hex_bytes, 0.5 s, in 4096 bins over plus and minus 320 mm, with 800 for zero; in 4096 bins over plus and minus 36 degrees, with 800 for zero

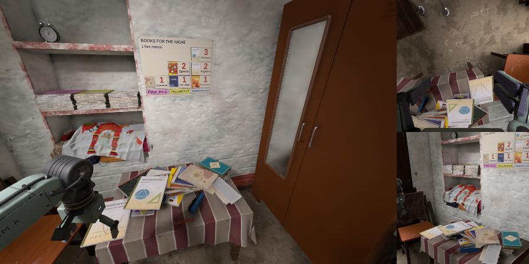R -320 462 300, -7 100 5, -100 -7 -3, 120. Base. Head 0 22. Camera 834, 0 38 93, 100 0 0

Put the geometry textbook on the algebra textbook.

6D493E8ED5465DF784001800800800800800
